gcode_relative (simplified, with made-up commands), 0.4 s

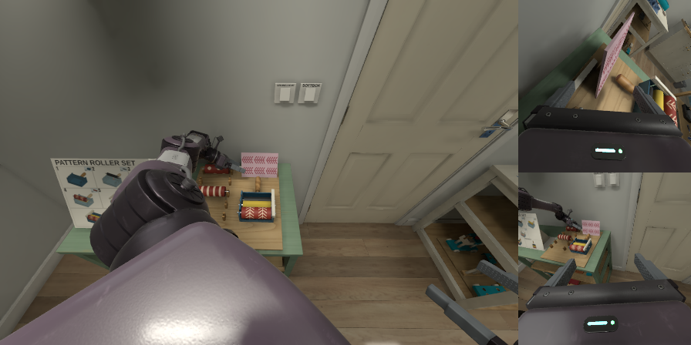R 406 -94 394, 31 85 -42, 94 -35 -2, 110. L 421 612 72, 65 -53 -55, -26 -83 49, 110. Base. Camera 102 62 740, 42 52 -75, 78 -63 0

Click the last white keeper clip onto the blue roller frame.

T1 G91 G1 X0.0 Y0.7 Z0.0
T2 G91 G1 X-4.0 Y5.4 Z7.2 A0.9 B0.3 C-0.7 S110.0
